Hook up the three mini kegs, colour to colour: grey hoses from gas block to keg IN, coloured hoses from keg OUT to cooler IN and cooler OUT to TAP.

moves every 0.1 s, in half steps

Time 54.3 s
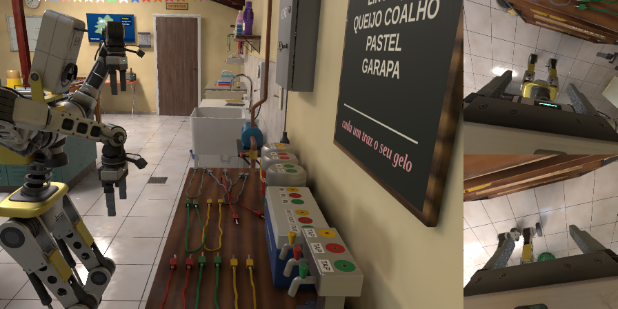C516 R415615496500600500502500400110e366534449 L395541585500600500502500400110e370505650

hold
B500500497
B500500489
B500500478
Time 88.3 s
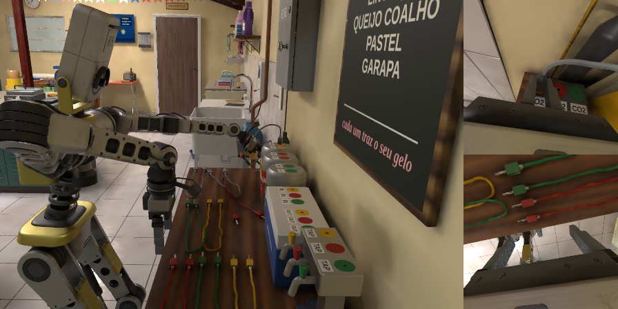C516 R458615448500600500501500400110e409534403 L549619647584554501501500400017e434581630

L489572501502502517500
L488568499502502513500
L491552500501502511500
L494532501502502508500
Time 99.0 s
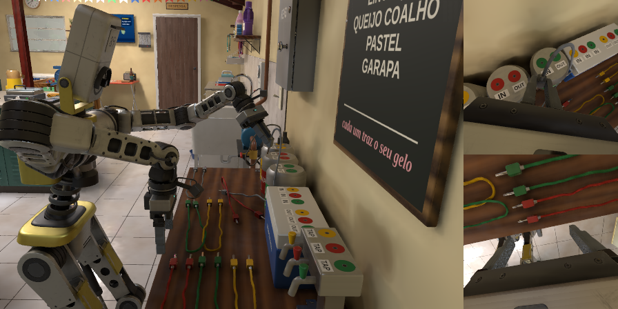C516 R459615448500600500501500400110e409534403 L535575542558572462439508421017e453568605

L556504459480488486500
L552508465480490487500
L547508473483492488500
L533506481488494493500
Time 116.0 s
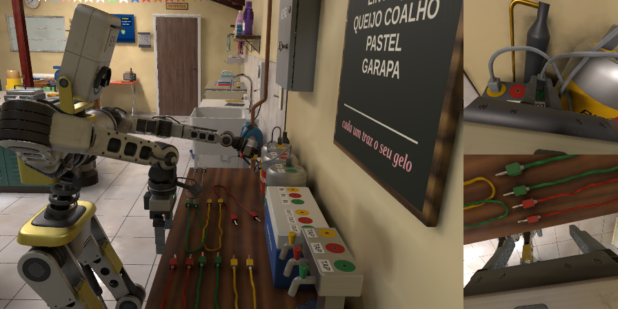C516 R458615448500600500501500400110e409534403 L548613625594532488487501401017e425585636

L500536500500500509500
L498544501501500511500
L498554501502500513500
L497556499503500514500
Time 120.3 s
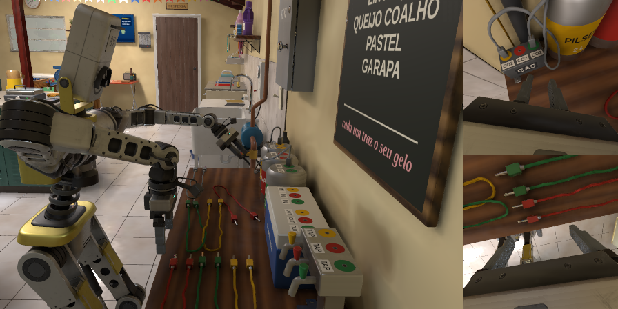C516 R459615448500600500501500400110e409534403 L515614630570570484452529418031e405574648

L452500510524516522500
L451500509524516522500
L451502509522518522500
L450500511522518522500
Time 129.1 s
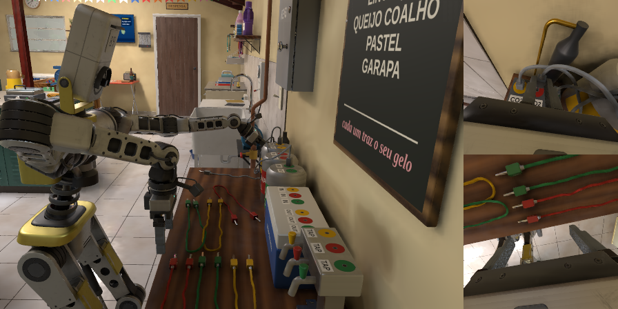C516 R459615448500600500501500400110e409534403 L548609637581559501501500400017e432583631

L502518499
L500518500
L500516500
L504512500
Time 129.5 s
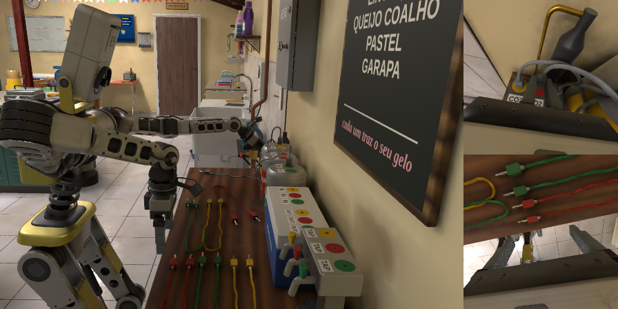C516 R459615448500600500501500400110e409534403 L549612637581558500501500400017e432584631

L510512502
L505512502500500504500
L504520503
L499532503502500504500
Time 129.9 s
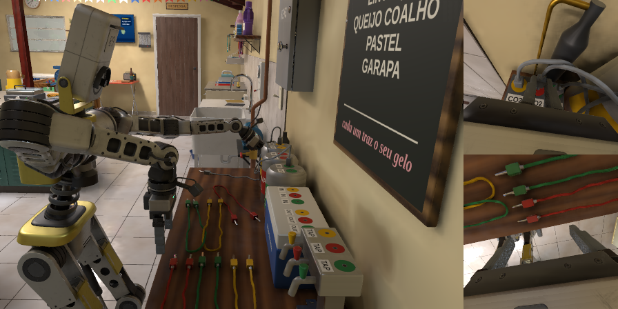C516 R458615448500600500501500400110e409534403 L549614637580560500500499400017e433585629

L497542504501500506500
L497554504501498511500
L497564504503498514500
L497572504
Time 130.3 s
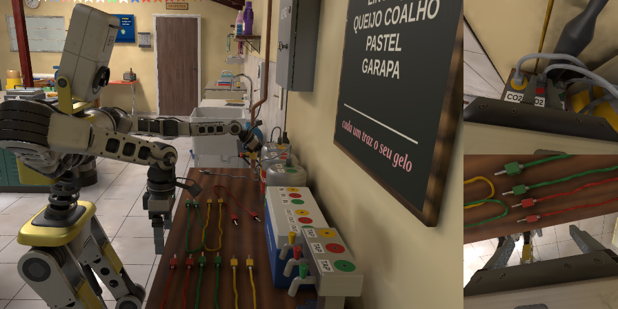C516 R458615448500600500501500400110e409534403 L548616636580560501501500400017e433586629

L497572504501500515500
L497584504501500520500
L497582504
L496578504503500514500
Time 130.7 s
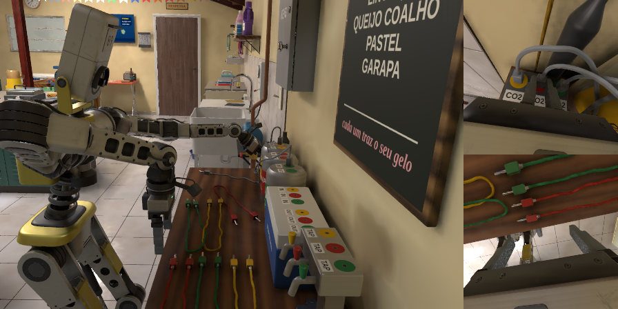C516 R458615448500600500501500400110e409534403 L548619636580560500501500400017e434587628

L496572504502500513500
L497556504501500511500
L500534504501500506500
L504514503501500502500
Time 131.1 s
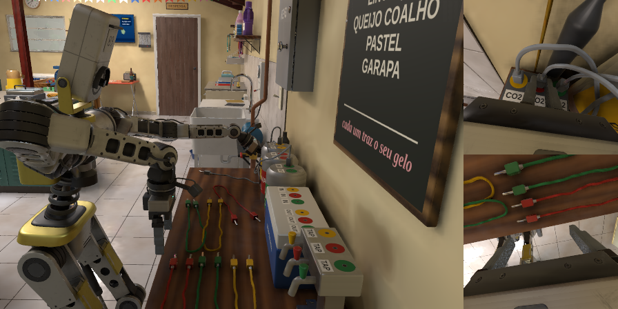C516 R458616448500600500501500400110e409534403 L548619636581558501501500400017e432588630

L504494503499500498500
L505490502500500496500
hold
hold
hold
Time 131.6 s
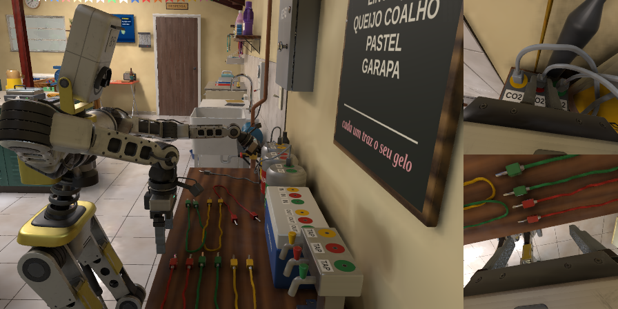C516 R459615448500600500501500400110e409534403 L548619636581558500500500400017e432588630

hold
L500500500500500500500
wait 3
L500500500500500500521
hold
hold
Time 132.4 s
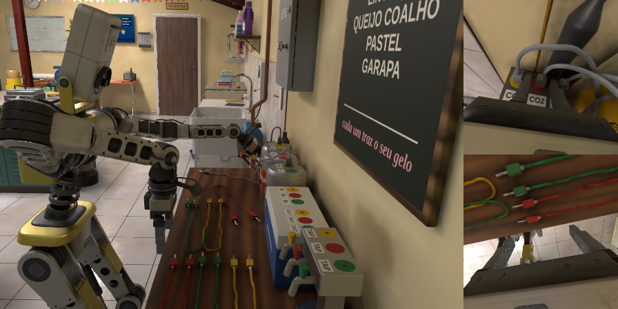C516 R459615448500600500501500400110e409534403 L548619636581558500500500400038e432588630

hold
L496496500499500498500
L487488502500500496500
L470482503502500499500
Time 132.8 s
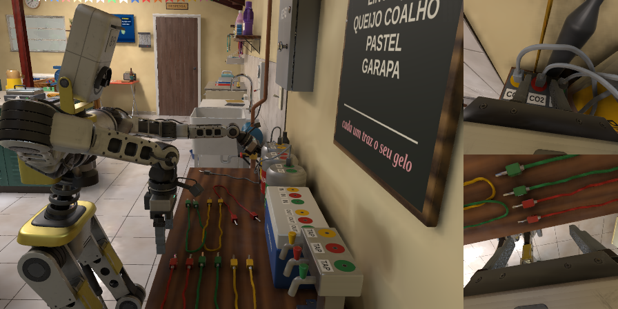C516 R459615448500600500501500400110e409534403 L547618637582557500500500400038e430588632

L449480501502502508500
L433484500503504519500
L428492498505506529500
L427498496506508535500
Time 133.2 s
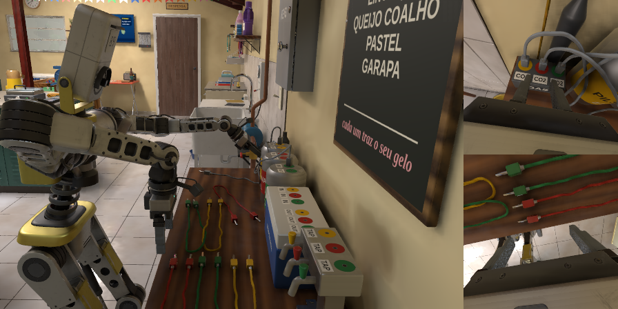C516 R459615448500600500501500400110e409534403 L533614637574567500498503400038e421584639

L426502494507508537500
L426502494507508537500
L424500495507510537500
L424500495506510539500
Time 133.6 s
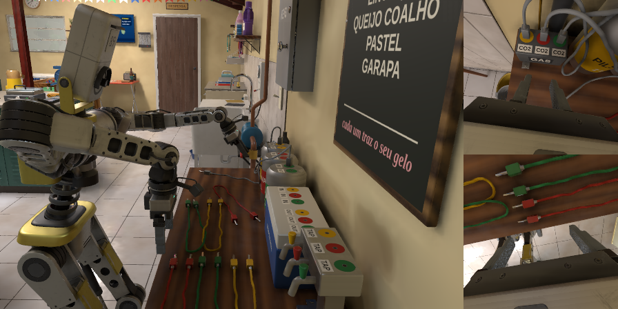C516 R459615448500600500501500400110e409534403 L517614636554584500490506401038e416579642

L424500495506508539500
L424498495508508539500
L424498495507508537500
L424498495505508538500
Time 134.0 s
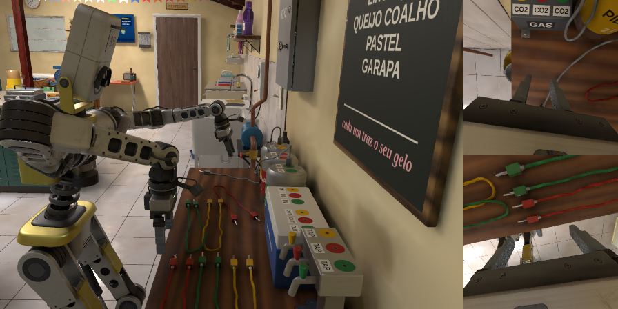C516 R459615448500600500501500400110e409534403 L500614634528596503482508402038e415577644

L422496496506508539500
L422496496508510539500e499486503
L427496496507510537500e501486502
L431500496505508538500
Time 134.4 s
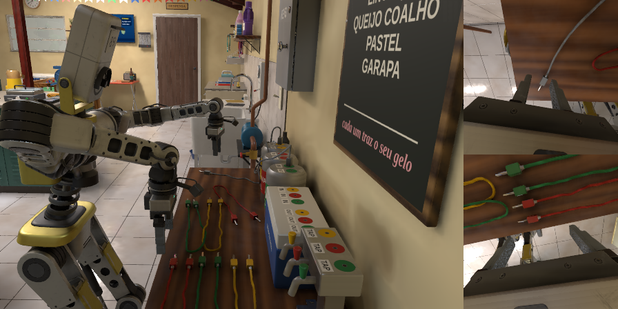C516 R459615448500600500501500400110e409534403 L483613634501600507474507404038e414574644

L443510497506508539500
L459520498507508537500e522502489
L475532499507508537500e530496485
L488540499506508535500e541490480
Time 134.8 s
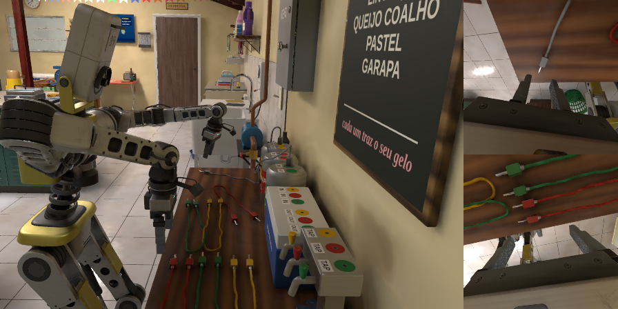C516 R459615448500600500501500400110e409534403 L473617633473596513467503406038e418574642

L500542500506506530500e548492474
L505538502505506524500e543496474
L505526502503504516500e532500480
L503514501503502510500e516502488
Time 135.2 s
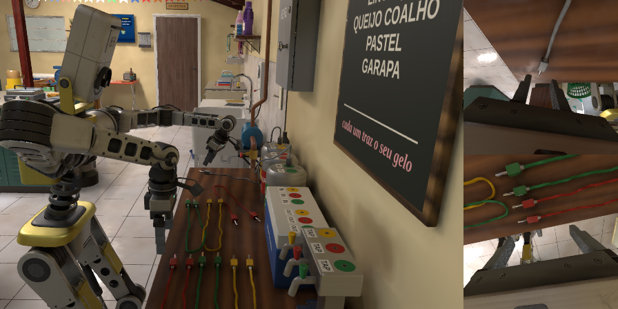C516 R459616448500600500501500400110e409534403 L474625634456588518462500407038e427573637

hold
L502502499
hold
hold
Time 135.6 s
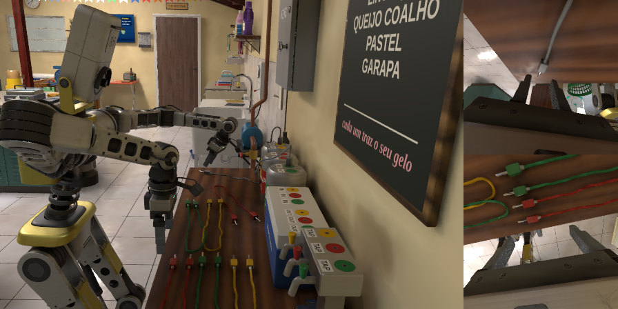C516 R459615448500600500501500400110e409534403 L474626633455587518462500408038e428573636

hold
L500510500500502500500
L502522499500504500500e504498498
L504534498500508500500e501498497
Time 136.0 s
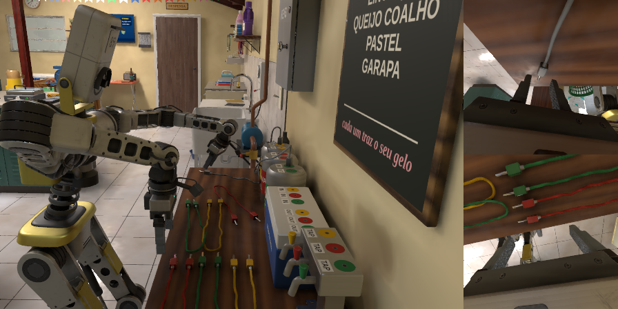C516 R459616448500600500501500400110e409535403 L475629633455587520460500408038e429573636

L504538498499510498500e501508497
L501536497500508500500e501508497
L501526497500506500500
L502512499
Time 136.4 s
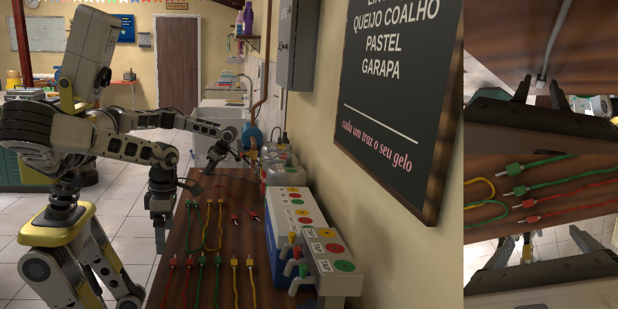C516 R459616448500600500501500400110e409534403 L475636633457587522455500411038e429574635

hold
hold
L500500500500500500462
hold
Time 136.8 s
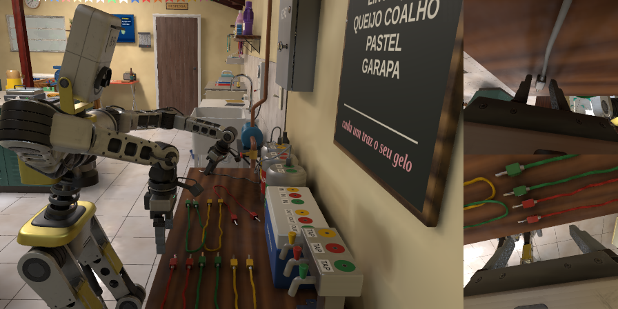C516 R459615448500600500501500400110e409534403 L475636633457587522455500411020e429575635

hold
hold
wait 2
L500486500
L497472499499500498500
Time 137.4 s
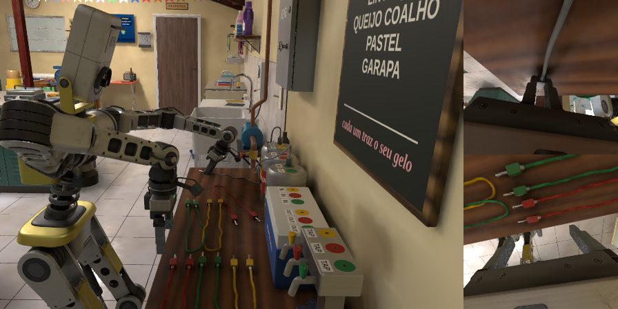C516 R459615448500600500501500400110e409534403 L475635633457587522454500411017e429574635

L494456496497498490500
L496444488494498483500
L523444469490496476500
L550448448488496470500
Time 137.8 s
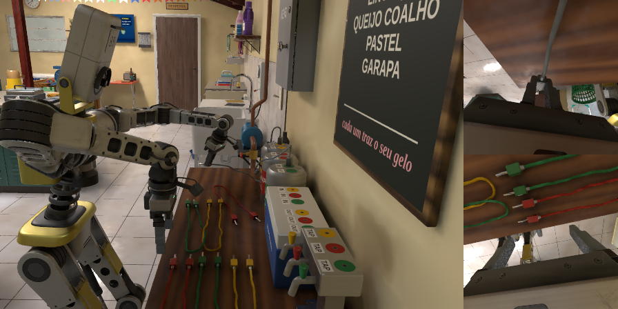C516 R459615448500600500501500400110e409534403 L476624630468593517456502410017e424570639

L562450436486496467500
L566450434486496467500
L567450436486496467500
L567448436487496464500
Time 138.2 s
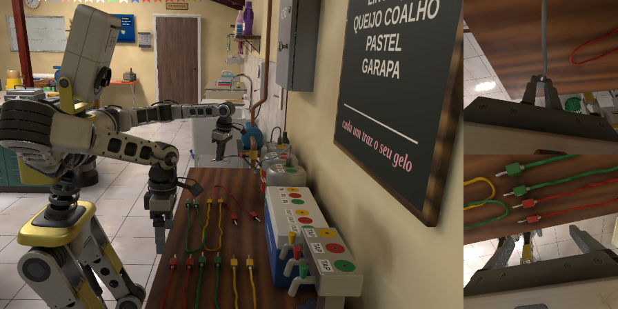C516 R459615448500600500501500400110e409534403 L490613616492599507459503409017e428568637

L566446434487496464500e514484488
L564446435486496467500e518484487
Re500500500 L567446436485496465500e517486485
L567450436487496464500
